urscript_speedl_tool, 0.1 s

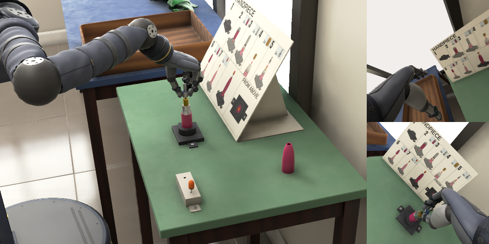R -36 686 1323, 2 100 2, 88 -3 47, 7, tips 15 35 124, 24 56 125, 6 58 125, -10 43 56, -22 42 51. L -123 488 1672, 0 100 0, -92 0 -39, 96, tips 15 12 123, 21 -106 124, 4 -106 125, -13 -107 122, -28 -104 102. Base. Camera 822, -3 51 86, 100 6 0

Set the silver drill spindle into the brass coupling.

speedl(in_tool([0.003, 0.006, 0.022, 0.00, 0.00, 0.00]), a=5) # right
rq_move(255) # right
set_thumb([0.000, 0.000, 0.000]) # right
set_index([0.000, 0.000, 0.000]) # right
set_middle([0.000, 0.000, 0.000]) # right
set_ring([0.000, 0.000, 0.000]) # right
set_little([0.000, 0.000, 0.000]) # right
speedl(in_tool([0.000, 0.000, 0.000, 0.00, 0.00, 0.00]), a=5) # left
rq_move(0) # left
set_thumb([0.000, 0.000, 0.000]) # left
set_index([0.000, 0.000, 0.000]) # left
set_middle([0.000, 0.000, 0.000]) # left
set_ring([0.000, 0.000, 0.000]) # left
set_little([0.000, 0.000, 0.000]) # left
set_base([0.000, 0.000, 0.00])
